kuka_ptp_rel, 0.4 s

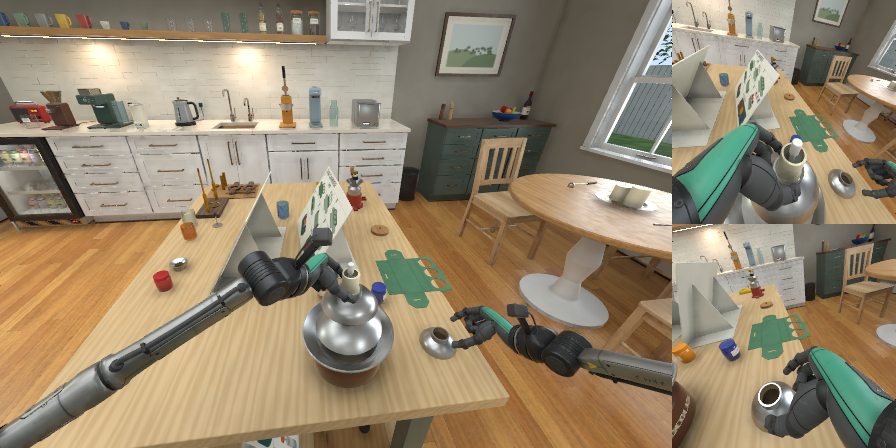R joints 52 79 -87 90 -112 -5 -108, 509 -390 67, 34 63 -70, 88 -48 0, 43, tips 15 7 124, 15 86 126, 6 44 74, -10 40 66, -22 39 60. L joints 57 23 -63 96 40 -50 81, 533 -117 226, -4 -70 -71, -100 4 2, 28, tips 15 -16 124, 15 -73 125, 6 -45 63, -10 -43 56, -22 -42 51. Torso joints 297. Base. Camera 124 -16 618, 86 -15 -50, -17 -99 1

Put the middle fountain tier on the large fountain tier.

R: GRIP(42.8)
L: PTP_REL {A1 -0.94, A2 -0.01, A3 -0.31, A4 -0.50, A5 -0.76, A6 1.06, A7 -0.14}
L: GRIP(12.6)
